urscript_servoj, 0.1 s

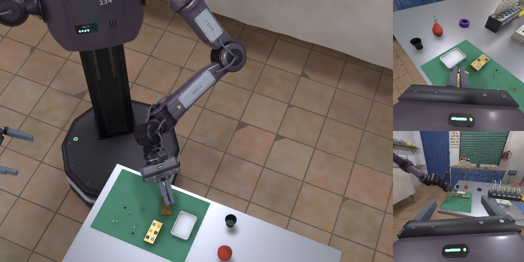R joints 27 98 -69 110 24 52 -115, 432 -280 218, 42 90 -10, 90 -41 12, 110. L joints 37 34 -76 100 26 -66 -121, 589 105 54, 81 11 -58, 14 -99 0, 5. Torso joints 754. Camera 1293 -17 1598, -51 14 -85, 24 97 2
servoj([0.4683, 1.7137, -1.2074, 1.9230, 0.4251, 0.9047, -2.0141]) # right
rq_move(0) # right
servoj([0.6450, 0.6007, -1.3193, 1.7369, 0.4608, -1.1593, -2.1045]) # left
rq_move(243) # left
set_torso([0.754])

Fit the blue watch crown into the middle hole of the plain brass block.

servoj([0.6495, 0.6032, -1.3357, 1.7291, 0.4721, -1.1434, -2.1040]) # left
rq_move(240) # left
